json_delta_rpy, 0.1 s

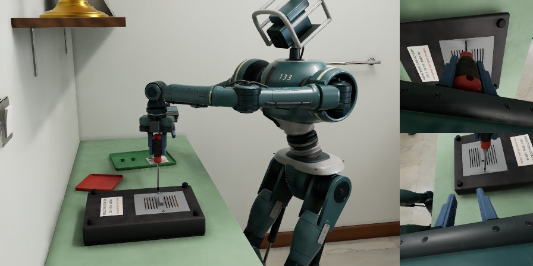R 447 -218 230, 20 74 -64, 97 -25 1, 36. L 552 -83 216, 1 0 -100, -78 62 -1, 31. Base. Camera 1179 1267 659, -49 -83 -25, -86 51 -1

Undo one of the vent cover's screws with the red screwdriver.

{"left": {"position": {"x": -0.3, "y": 0.1, "z": -0.7}, "rotation": {"roll": 0.8, "pitch": 0.1, "yaw": -12.0}, "grip": 0.00}}
